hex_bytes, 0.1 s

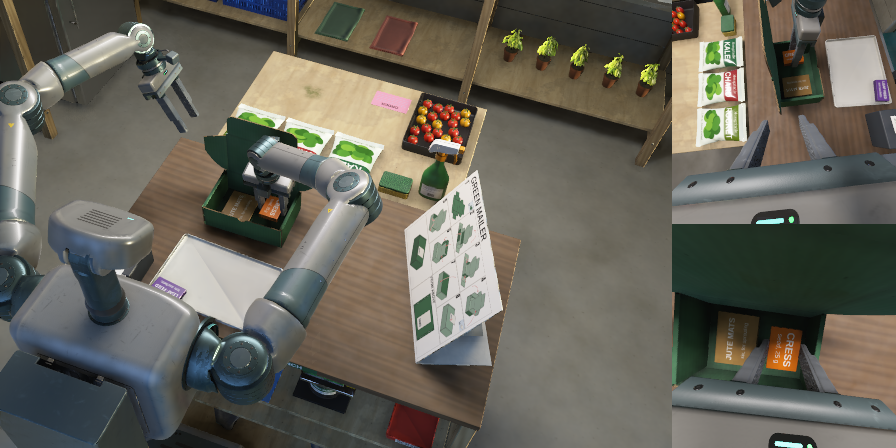R -76 1466 1222, 6 98 17, 95 0 -32, 54. L -311 1284 1361, 42 90 -14, -30 -1 -95, 55. Base. Camera 1529, 5 78 62, 100 -7 0

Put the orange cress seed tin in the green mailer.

7ED7FE87180080080097F80080080080080080091B800800800
